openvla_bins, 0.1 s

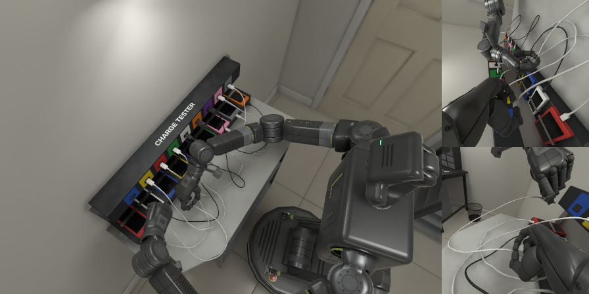R -108 222 995, 13 74 65, -73 52 -44, 0, tips 18 39 106, 21 53 108, 6 45 63, -10 43 56, -22 42 51. L -226 222 871, -58 4 81, -53 74 -41, 5, tips 18 -33 106, 19 -60 108, 6 -45 63, -10 -43 56, -22 -42 51. Base. Camera 1049, -1 -48 -88

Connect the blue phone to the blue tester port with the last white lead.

126 126 131 127 125 123 0 128 128 128 128 128 128 128 128 128 128 128 128 128 128 128 119 121 130 128 129 130 0 128 128 128 128 128 128 128 128 128 128 128 128 128 128 128 128 128 128
